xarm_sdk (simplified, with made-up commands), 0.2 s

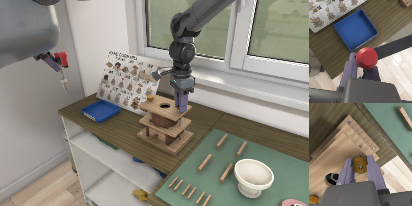R 401 -328 956, 0 0 -100, -79 -61 0, 25. L 453 239 1044, 23 -52 -82, -91 -42 0, 15. Base. Camera -299 -462 1366, 83 28 -49, 30 -95 -3
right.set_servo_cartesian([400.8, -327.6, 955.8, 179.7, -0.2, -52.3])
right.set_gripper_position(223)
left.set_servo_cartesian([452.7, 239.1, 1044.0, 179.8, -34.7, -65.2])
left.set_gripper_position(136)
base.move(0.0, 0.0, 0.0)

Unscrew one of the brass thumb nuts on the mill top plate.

right.set_servo_cartesian([400.8, -327.5, 959.7, 179.7, -0.2, -52.6])
right.set_gripper_position(314)
left.set_servo_cartesian([452.9, 238.9, 1044.9, 179.7, -34.9, -65.2])
left.set_gripper_position(0)
base.move(0.0, -0.1, 0.0)
